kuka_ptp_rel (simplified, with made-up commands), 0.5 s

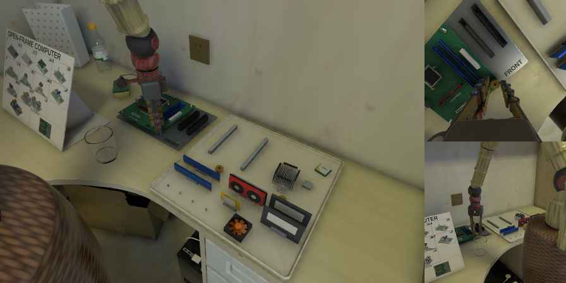R joints 4 32 40 83 0 26 55, 592 -37 833, -1 0 -100, -86 -51 0, 29. Torso joints 313. Base. Camera -2 -407 1379, 70 21 -68, 29 -96 0

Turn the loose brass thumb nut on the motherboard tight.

PTP_REL {A1 -0.05, A2 0.00, A3 0.02, A4 0.02, A5 -0.40, A6 -0.01, A7 -31.40}
GRIP(16.6)
